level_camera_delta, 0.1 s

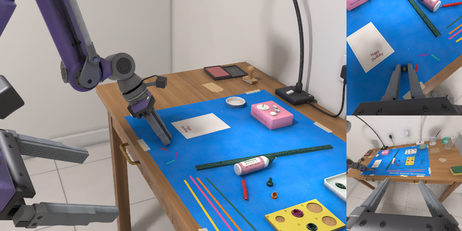R -96 287 376, 61 54 58, 50 31 -81, 80. L -20 573 954, 51 86 -6, -13 0 -99, 18. Camera 1339, 0 47 88, 100 0 0

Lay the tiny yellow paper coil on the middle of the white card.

R500500500 L500500500500500500497
